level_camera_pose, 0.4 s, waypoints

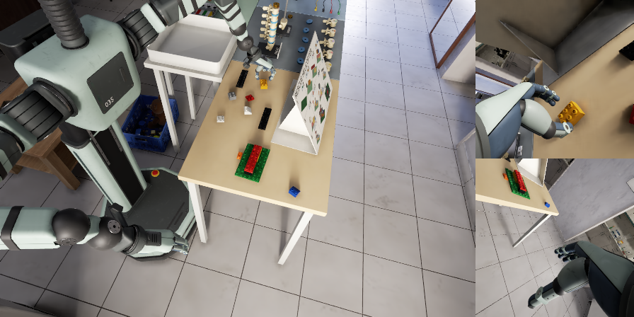R -170 756 239, 0 100 0, 98 0 18, 81, tips 13 -10 103, 18 89 104, 3 90 105, -11 90 102. L 148 857 1065, 0 100 1, -100 0 -5, 45, tips 13 -11 104, 20 -68 105, 5 -68 105, -8 -34 56. Base. Camera 908, 2 82 57, 100 -3 0
R457689310500600500598500518081t500500500i500500500m500500500r500500500 L537714516500600501400500495045t500500500i500500500m500500500r500500500 B500500500

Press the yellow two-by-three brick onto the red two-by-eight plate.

L537718517500600501400500495045
